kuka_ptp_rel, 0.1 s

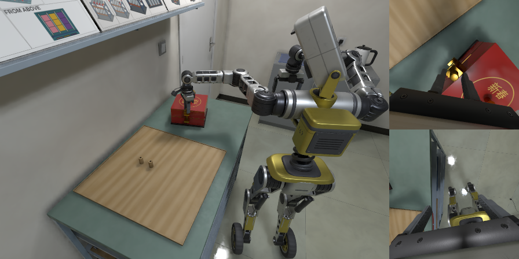R joints 109 5 -78 106 -67 97 -75, 274 52 1153, 0 0 -100, 0 -100 0, 110. L joints 87 9 91 88 93 90 16, 322 579 986, 0 0 -100, 92 40 0, 36. Torso joints 461. Base. Camera -727 479 1664, 78 4 -62, 6 -100 2

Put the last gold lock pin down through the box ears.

L: PTP_REL {A1 0.43, A2 -0.01, A3 -0.45, A4 0.07, A5 -0.41, A6 0.39, A7 -0.04}
